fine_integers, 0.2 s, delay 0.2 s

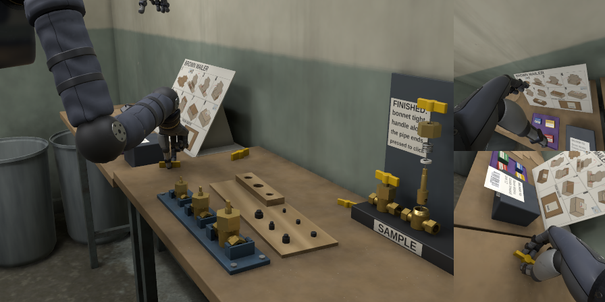R 425 -228 16, 0 0 -100, 89 45 0, 15, tips 15 31 125, 24 59 126, 6 62 125, -10 40 66, -22 39 60. L 580 -94 427, 0 0 -100, -100 0 0, 96, tips 15 12 123, 21 -106 124, 4 -106 125, -13 -107 122, -28 -104 102. Base. Camera -624 -1000 448, 83 47 -30, 48 -88 -3
42523,-22817,1639,16481,26725,-44,1481,1493,3078,12475,2423,5907,12590,624,6211,12521,-964,4002,6588,-2151,3885,5976,58038,-9351,42728,22222,-22204,-10,9600,1508,1198,12309,2108,-10568,12423,400,-10622,12529,-1252,-10687,12156,-2814,-10439,10221,0,0,0

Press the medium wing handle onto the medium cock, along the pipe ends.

42520,-22818,1639,16479,26724,-47,0,1509,3650,12365,2348,5307,12522,624,5710,12522,-965,4003,6598,-2134,3886,5983,58031,-9350,42733,22221,-22204,-7,9600,1508,1198,12309,2108,-10568,12423,400,-10622,12529,-1252,-10687,12156,-2814,-10439,10221,-2,-7,0
